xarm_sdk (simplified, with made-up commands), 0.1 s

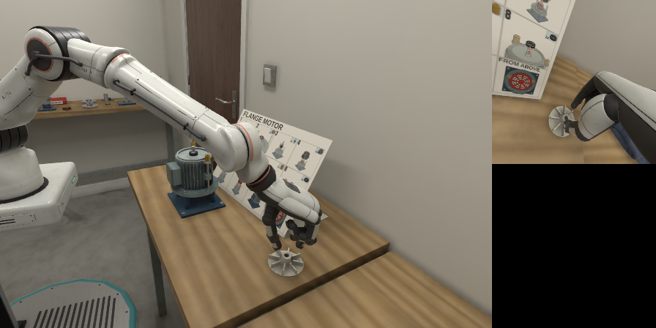R 744 -411 64, 1 -1 -100, 98 -20 1, 18, tips 21 38 176, 22 94 178, 9 62 106, -14 57 94, -30 55 85. Base. Camera 459 -889 512, 30 86 -41, 95 -32 3
arm.set_servo_cartesian([744.1, -410.8, 64.2, 179.6, 0.3, 78.5])
arm.set_gripper_position(114)
arm.move_thumb(21.4, 38.4, 176.2)
arm.move_index(21.7, 94.4, 177.8)
arm.move_middle(9.0, 61.6, 105.5)
arm.move_ring(-13.9, 57.4, 94.0)
arm.move_little(-30.3, 55.4, 84.7)
base.move(0.0, 0.0, 0.0)

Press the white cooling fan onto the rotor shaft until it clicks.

arm.set_servo_cartesian([744.0, -411.3, 61.9, 179.6, 0.2, 78.5])
arm.move_thumb(21.6, 38.1, 176.3)
arm.move_index(21.4, 95.0, 178.3)
arm.move_middle(8.9, 61.5, 105.5)
arm.move_ring(-13.9, 57.5, 94.1)
arm.move_little(-30.3, 55.5, 84.6)
base.move(-0.1, -0.1, 0.0)
